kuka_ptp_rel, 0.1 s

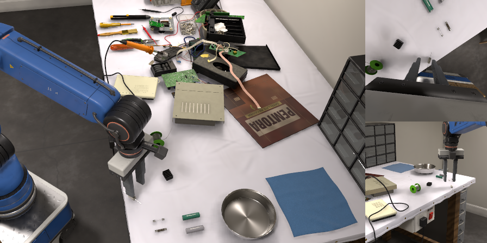R joints 83 10 96 0 74 7, 346 -692 47, 0 -1 -100, -100 0 0, 38. Camera -97 -1070 928, 60 33 -73, 51 -86 4

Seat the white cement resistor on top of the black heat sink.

PTP_REL {A1 0.35, A2 -0.21, A3 0.28, A4 0.02, A5 -0.07, A6 1.59}
